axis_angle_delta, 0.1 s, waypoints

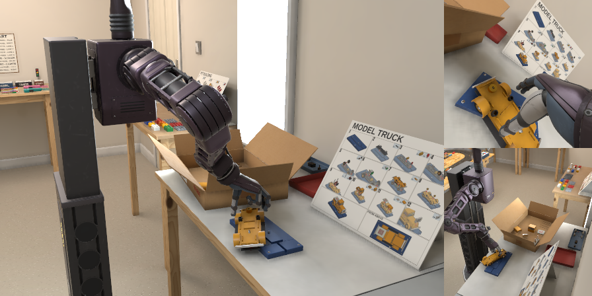R 300 -276 79, 8 1 -100, 98 -18 8, 75, tips 12 -5 105, 20 83 105, 5 83 105, -8 34 55, -18 33 50. Base. Camera -217 -1262 575, 39 88 -28, 91 -41 -1

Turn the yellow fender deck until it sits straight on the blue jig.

position: -1.2 -1.4 -1.0; rotation: 0.04 -0.20 -0.98 17.4; thumb: 0.0 0.0 0.0; index: 0.0 0.0 -0.1; middle: 0.0 0.0 0.0; ring: 0.0 0.0 0.0; little: 0.0 0.0 0.0
base: 0.0 0.0 0.0
